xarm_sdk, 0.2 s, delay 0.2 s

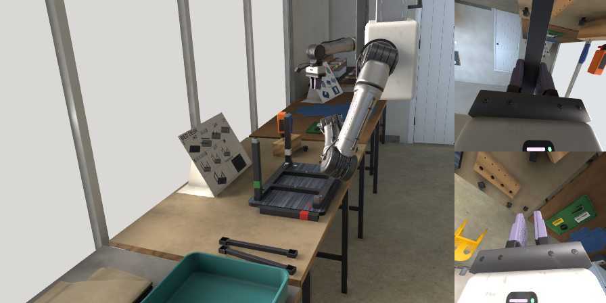R 330 -400 346, 0 0 -100, 72 -70 0, 16. L 192 -83 199, -11 -89 -44, 99 -12 0, 24. Base. Camera 63 1776 754, 32 -89 -32, -95 -31 -8
right.set_servo_cartesian([329.9, -400.0, 345.8, 179.8, -0.1, 45.8])
right.set_gripper_position(148)
left.set_servo_cartesian([192.4, -82.9, 198.9, 179.8, 64.2, 82.9])
left.set_gripper_position(221)
base.move(0.0, 0.0, 0.0)

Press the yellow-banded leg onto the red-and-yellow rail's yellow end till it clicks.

right.set_servo_cartesian([329.6, -400.3, 345.5, 179.8, -0.1, 45.8])
left.set_servo_cartesian([192.2, -85.1, 187.9, 179.9, 63.9, 83.0])
left.set_gripper_position(4)
